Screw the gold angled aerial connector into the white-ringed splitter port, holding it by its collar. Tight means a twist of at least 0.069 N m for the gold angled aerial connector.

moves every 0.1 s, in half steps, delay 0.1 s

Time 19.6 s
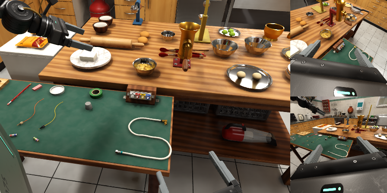C541 R526604315472507596594480528110e541631195 L453589430577550540542508409110e340532401

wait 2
L499506506
L499514516497498500500e494526512
L498524527496498498500e492546519
L500534533493498498500e489562526
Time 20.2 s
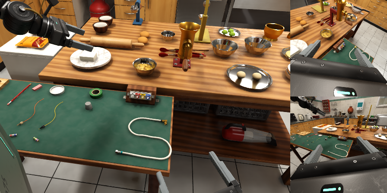C541 R526604315472507596594480528110e541631195 L453591432577550540542507410110e340534402

L503548538490498497500e492580533
L510562537489500498500e501590539
L522576533488502501500e512604546
L535590524488506504500e528612551
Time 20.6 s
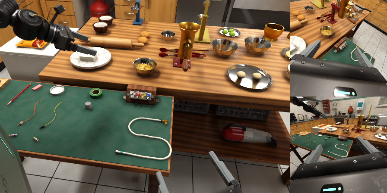C541 R526604315472507596594480528110e541631195 L455603440578552536542500409110e340554411

L551600512486512505500e542614553
L569606499488518507500
L584608482489522508500e579610556
L594604465491526512500e594598549
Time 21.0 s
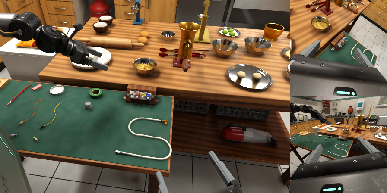C541 R526604315472507596594480528110e541631195 L465621441578557524534494406110e347571419

L605594449494532512500e609582546
L605586439498534514500e617566540
L603574433501536514500e620552533
L593562433504536515500e616536526
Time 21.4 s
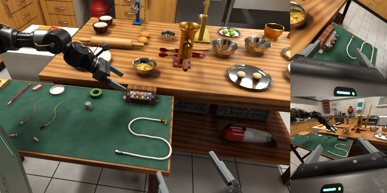C541 R526604315472507596594480528110e541631195 L486640431576564505513493401110e368589428

L582552436505534514500e613524518
L570542440508532514500e604516512
L557530450508528511500e588508507
L545522459509522508500e568500504
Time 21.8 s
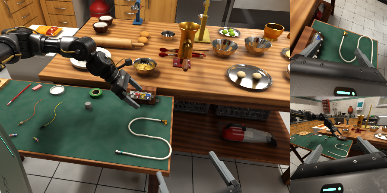C541 R526604315472507596594480528110e541631195 L503651417569572490488497401110e394595432

L531514472506516505500e547496503
L517508482
L505502494501504502500
hold
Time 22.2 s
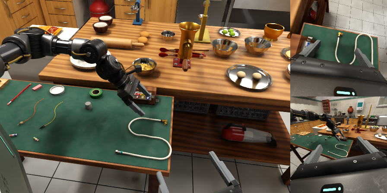C541 R526604315472507596594480528110e541631195 L507653413566574487481500402110e400594432

hold
hold
L503510498500498500460
L506520498500498500460
L512536496500500500460
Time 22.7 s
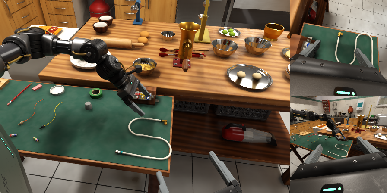C541 R526604315472507596594480528110e541631195 L508654413566574487481500402099e401595432

L516544498500500500460
L518552494498500501460
L518548497500498500460
L514542495500498500470
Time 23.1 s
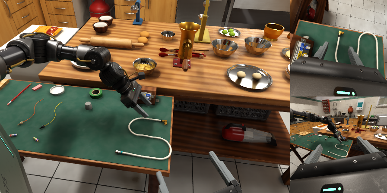C541 R526604315472507596594480528110e541631195 L510661413565574487481500402057e404599431

L510528497
L504514499
L502504499
hold
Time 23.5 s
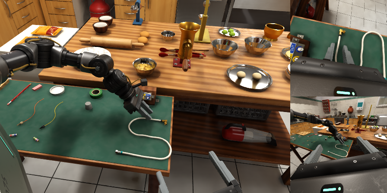C541 R526604315472507596594480528110e541631195 L513668412566574487481500402027e407603430

hold
L500502500
L503506500
L504508499
L506508498
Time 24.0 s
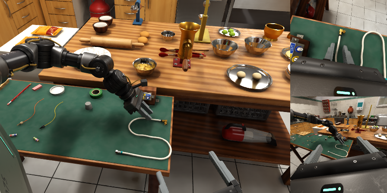C541 R526604315472507596594480528110e541631195 L513668412566574487481500402027e407603430

L506508498
L504508499
L504508499
L504508499
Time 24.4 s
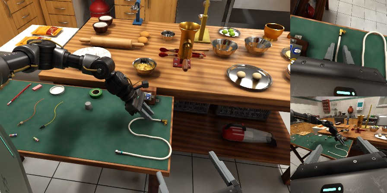C541 R526604315472507596594480528110e541631195 L514670412566574487481500402027e408604429

L504508499
L503508500
L502506499
L500506500
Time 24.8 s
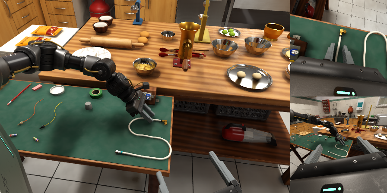C541 R526604315472507596594480528110e541631195 L515671412566574487482500402027e409605429

L500506500
L500508500
L500508500500500500474
L500500500
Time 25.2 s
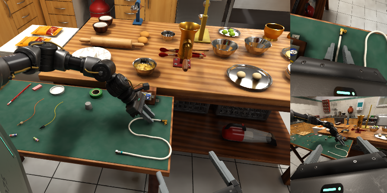C541 R526604315472507596594480528110e541631195 L515672412566574488482500402027e409606428

hold
hold
hold
hold
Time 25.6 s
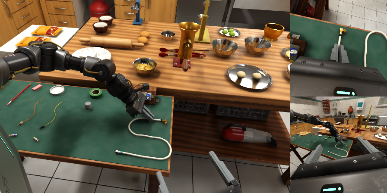C541 R526604315472507596594480528110e541631195 L515672412566574487482500402006e409606428

hold
R500498500 L500498500
R500492500e500492500 L500492500e500492500
R500480500e500480500 L500480500e500480500
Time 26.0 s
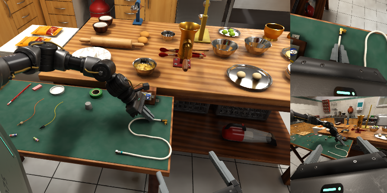C541 R526604315472507596594480528110e541631195 L515672412566574487481500402006e409606428

R500468500e500468500 L500468500e500468500
R499458498e500460500 L500458500e500460500
R500452500e503454500 L500450500e500454500
R500444500e507448502 L500444500e500450503
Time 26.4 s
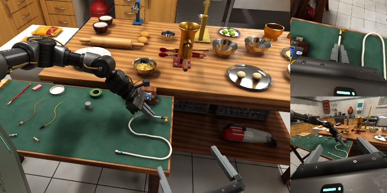C541 R526598315472507596594480528110e542625195 L515667412566574487482500402006e409600429

R500448500e504450502 L500448500e498450501
R500450500e503452500 L500450500e500452500
R500454500e500454500 L500452500e500454500
R500456500e499456498 L500456500e500456500
